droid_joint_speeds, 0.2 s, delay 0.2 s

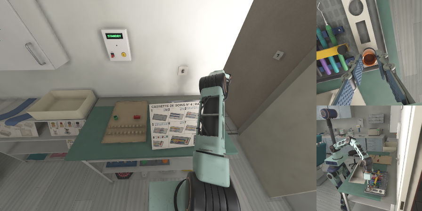R joints 14 64 -33 56 32 67 -43, 605 -320 58, 0 0 -100, 0 -100 0, 31. Torso joints 420. Base. Camera 2 132 681, 72 -3 -69, -4 -100 0

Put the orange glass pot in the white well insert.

[0.00, 0.01, 0.02, 0.04, 0.01, -0.07, -0.02, 0.82, 0.000, 0.000, 0.000, 0.00]
